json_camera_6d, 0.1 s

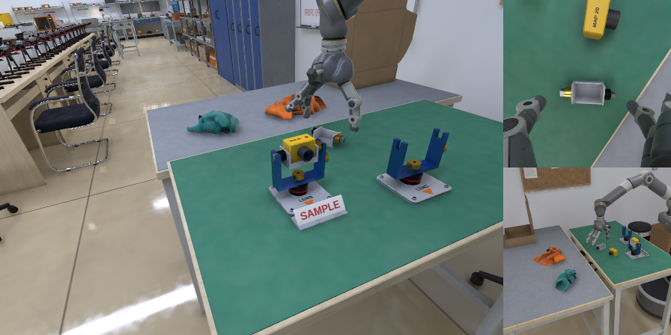R 220 -144 781, 8 86 51, -67 -33 66, 134, tips 0 -80 176, 30 123 159, 0 77 179, -30 125 157. Camera 384, -8 -85 -52
{"arm": {"position": [0.220, -0.144, 0.781], "rotation": [-0.738, 0.397, -0.546, -0.670, -0.334, 0.663], "gripper": 0.134, "thumb": [0.000, -0.080, 0.176], "index": [0.030, 0.123, 0.159], "middle": [0.000, 0.077, 0.179], "ring": [-0.030, 0.125, 0.157]}}

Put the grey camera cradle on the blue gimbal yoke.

{"arm": {"position": [0.218, -0.141, 0.786], "rotation": [-0.732, 0.401, -0.551, -0.678, -0.341, 0.652], "gripper": 0.133, "thumb": [0.000, -0.080, 0.176], "index": [0.030, 0.126, 0.156], "middle": [0.000, 0.077, 0.179], "ring": [-0.030, 0.125, 0.157]}}
